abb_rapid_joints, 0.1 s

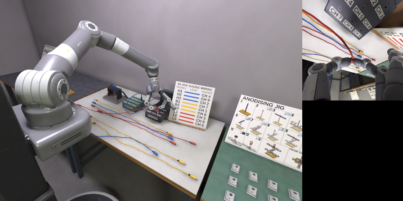R joints -38 68 -56 88 14 71 5, 616 -77 128, -21 -37 -91, 71 -69 12, 5, tips 0 -17 158, 30 106 171, 0 11 161, -30 101 173. Torso joints 850. Camera -100 -551 667, 70 52 -49, 61 -79 4
MoveAbsJ [-38.0,67.8,-56.0,88.0,14.2,70.7,5.0], vmax, fine, tool0;
g_MoveTo 5.0;
Set_thumb [0.0,-17.1,158.2];
Set_index [30.3,106.5,170.6];
Set_middle [0.0,11.2,160.7];
Set_ring [-30.3,101.2,173.2];
Set_torso [850.1];

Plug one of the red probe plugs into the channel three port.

MoveAbsJ [-33.1,68.2,-56.4,81.9,17.7,77.2,12.0], vmax, fine, tool0;
g_MoveTo 0.3;
Set_thumb [0.0,-5.7,151.6];
Set_index [30.3,102.9,172.4];
Set_middle [0.0,-6.3,149.2];
Set_ring [-30.3,100.4,173.5];
